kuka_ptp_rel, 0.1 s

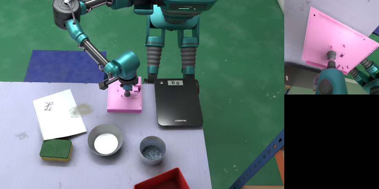R joints 132 61 -110 107 -89 77 -84, 415 -231 770, 0 0 -100, -78 -62 0, 0. Torso joints 296. Camera 1061 -220 1672, -58 4 -81, 1 100 4

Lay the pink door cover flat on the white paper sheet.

; hold
